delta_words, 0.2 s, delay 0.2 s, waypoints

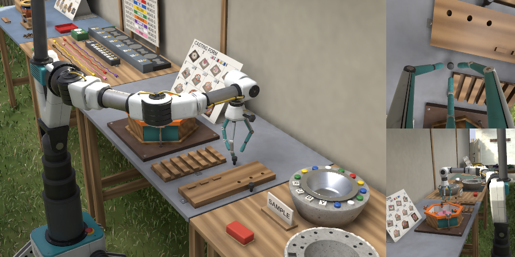R 158 1074 1834, 0 100 0, -97 0 -23, 42, tips 0 -27 200, 24 14 200, -24 14 200. Base. Camera 1138, 0 47 88, 100 1 0

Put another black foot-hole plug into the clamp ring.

R down 27 open 1t500500500i499500500m500500500
